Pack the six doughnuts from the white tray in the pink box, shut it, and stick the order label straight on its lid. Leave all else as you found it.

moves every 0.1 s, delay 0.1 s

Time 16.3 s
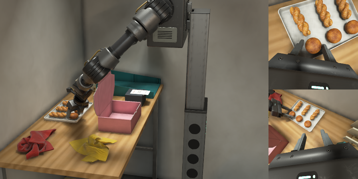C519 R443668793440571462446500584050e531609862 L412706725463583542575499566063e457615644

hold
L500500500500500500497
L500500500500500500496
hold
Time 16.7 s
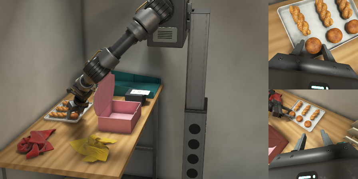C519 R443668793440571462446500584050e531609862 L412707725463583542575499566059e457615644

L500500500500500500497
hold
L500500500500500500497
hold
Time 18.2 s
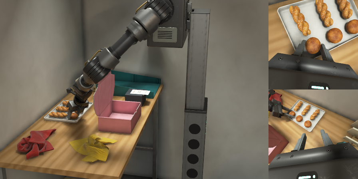C519 R443668793440571462446500584050e531609862 L412707725463583542575499566050e457615644

hold
hold
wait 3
R495507492501503498500 L501492500
R488514483501505496511 L502483500499501501500
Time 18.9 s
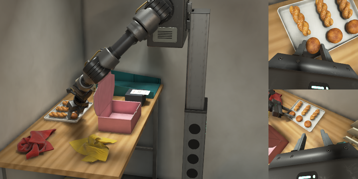C519 R443668793440571462446500584050e530610861 L412706725463583542575499566048e456615644

R481520473502508494500 L501470499
R476522469504509493516 L501463495500501500500
R474523464504510492500 L502464484499506497500
R474523464504511492500 L503473470496512494500
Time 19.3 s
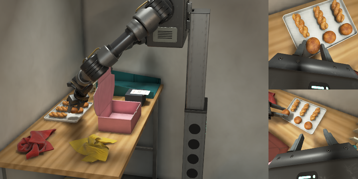C519 R435677782443577471456501590069e517618847 L413694723464583542576500565048e453608636

R476527467504510493500 L504481457495513493500
R479531471503509494500 L505486449496512493500
R485529478503507495500 L507490444497511494500
R491522485502505497500 L508491443497510495500
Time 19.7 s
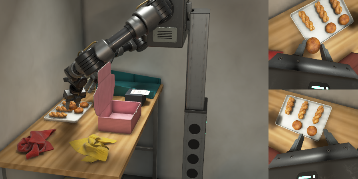C519 R425688769448583482469501595069e505624829 L414687706478588542586497551048e452597622

R496512493 L512493444497508496500
L515493445497506497500
R500500501500500500500 L520494447498506497500
L523494449498505498500
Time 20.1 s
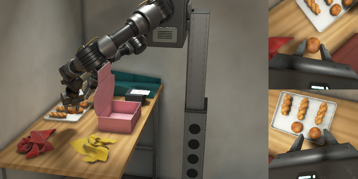C519 R423693766449585485471500596069e504625826 L419684683487590541591494542048e458590606

L528495451498503499500
L533495456e527482464
L540495463
L546495471500500501500
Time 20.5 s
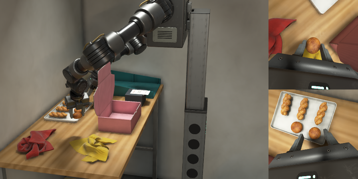C519 R423693766449585485471500596069e504625826 L431682664490591539592494539048e469583592

L550496482500499502500
L553497493500498502500
L552498508501498502500
L549498520502498502500
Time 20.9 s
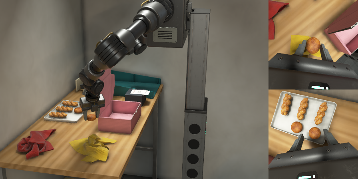C519 R423693766449585485471500596069e504625826 L452680658486591539592496540048e481580582

L543498532502498503500
L537498541502498503500
L531498548503498502500e492530518
L523499551503499502500
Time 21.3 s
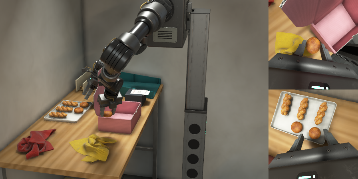C519 R423693766449585485471500596069e504625826 L469679671482589541590499543048e482589586

L517499554503500502500
L512499555503500502500
L509499556503500502500
L507499557503500502500
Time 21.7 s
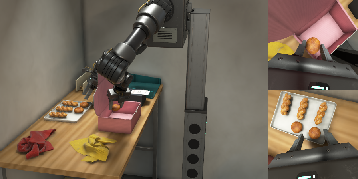C519 R423693766449585485471500596069e504625826 L475679693479587544590500543048e476605599

L504500557503501501500e480530549
L503501557503501501500e480526551
L500503556503501502500e485524551
L500505554504501502500
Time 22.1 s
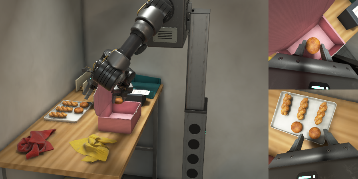C519 R423693766449585485471500596069e504625826 L477679716478585548591500542048e469616620

L499507544504502502500
L500509529503502502500
L500507514
L500503504
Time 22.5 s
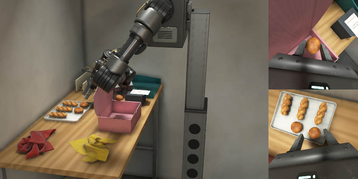C519 R423693767449585485471500596069e504625826 L477683733477582552591500540048e470623630

L500500500501500500500
hold
L500500500
hold
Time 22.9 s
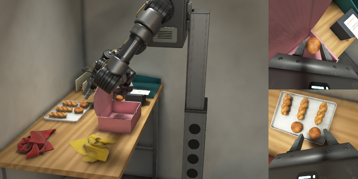C519 R423693766449585485471500596069e504625826 L477683733477581553591500540048e470623630

R499505500 L500507500
R497515500 L500519500
R496523499500500499497 L500533500
R496527499 L500542500
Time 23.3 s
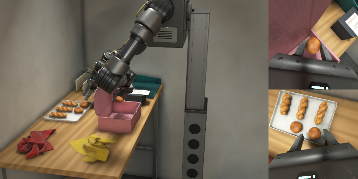C519 R423697767449585485471500596069e503626824 L477688733477582553591500540048e472625631

R496525499 L500542499
R497520499500500500497 L500533499
R498512499 L500522500
R499505501500500500497 L500515500
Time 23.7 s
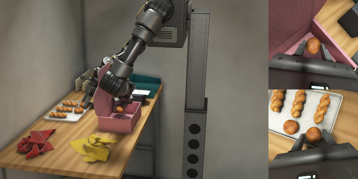C519 R421706766450585485471500596063e502627819 L477703733477581553592500540048e477629633

R500501500 L500510499500500500513
R500500500500500500497
hold
R500500500500500500497
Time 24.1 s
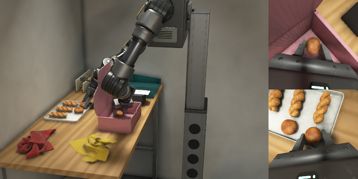C519 R421707766450585485471500596057e502627819 L477707733477581553592500540059e477629634

hold
hold
L500494500
L500483500
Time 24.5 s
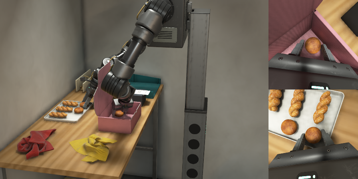C519 R421707766450585485471500596054e502627819 L477707733477581553591500540061e477629634

R500499500500500501497 L500471501
R500499500500500501496 L500462500
R501500500500500500500 L500456500
L500456500
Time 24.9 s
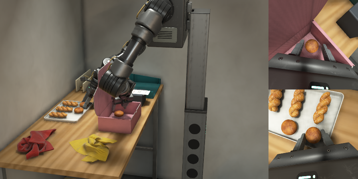C519 R421707766449585485471500596051e502627819 L477694733477581553591500540061e473625630

L500467500
L500483501
hold
hold
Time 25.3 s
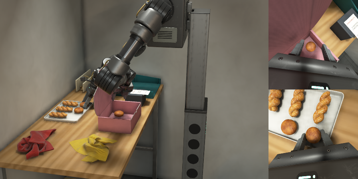C519 R421707766450585485471500596050e502627819 L477683733477581553591500540061e470623630

hold
hold
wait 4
R500492499 L499493489500497499500
R500482499 L497487477500494499500
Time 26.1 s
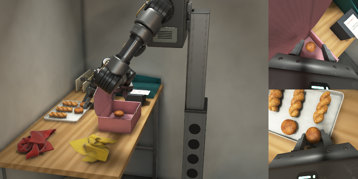C519 R421706766450585485471500596050e502627819 L477682732476582553591499542061e471623629

R501469500 L495486461500493499500
R503462501500501500500 L495490450500493498500
R504464506501507500500e507500511 L493493443500494498500
R507473512501515501500e512505507 L492495444500495498497
